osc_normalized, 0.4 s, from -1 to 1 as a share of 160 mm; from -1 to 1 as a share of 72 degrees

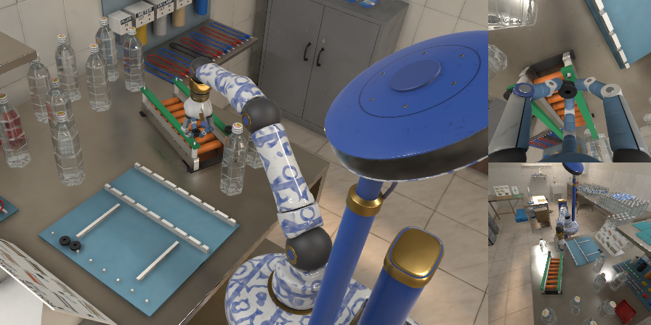R 620 -256 166, 10 -3 -99, 93 35 8, 22, tips 0 -21 146, 15 8 145, -17 10 146. Base. Camera -194 777 1200, 39 -65 -66, -81 -58 9

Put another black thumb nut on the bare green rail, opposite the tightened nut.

[-0.004, 0.013, -0.060, -0.007, 0.016, -0.001, 0.90, 0.000, 0.000, 0.000, 0.000, 0.000, 0.000, 0.000, 0.000, 0.000, 0.000, 0.000, 0.000]
